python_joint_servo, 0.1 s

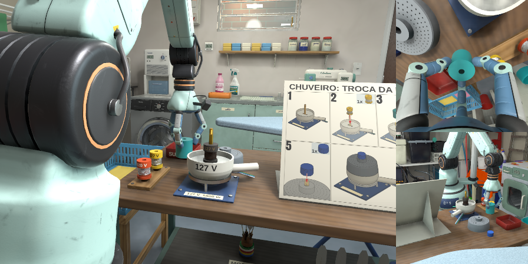R joints -24 25 98 -6 48 -111, 446 202 882, 0 -1 -100, -74 67 0, 44, tips 0 -31 146, 26 15 146, -25 14 146. Torso joints 208. Base. Camera -176 -263 1079, 81 54 -21, 56 -83 2
arm.servo_j([-0.417, 0.439, 1.706, -0.103, 0.842, -1.929])
arm.gripper.move(0.044)
arm.move_thumb(0.000, -0.031, 0.146)
arm.move_index(0.026, 0.015, 0.146)
arm.move_middle(-0.025, 0.014, 0.146)
torso.move(0.208)
base.move(0.000, 0.000, 0.000)

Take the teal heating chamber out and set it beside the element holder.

arm.servo_j([-0.421, 0.491, 1.705, -0.108, 0.784, -1.917])
arm.gripper.move(0.029)
arm.move_thumb(0.000, -0.021, 0.142)
arm.move_index(0.013, 0.007, 0.141)
arm.move_middle(-0.012, 0.007, 0.141)
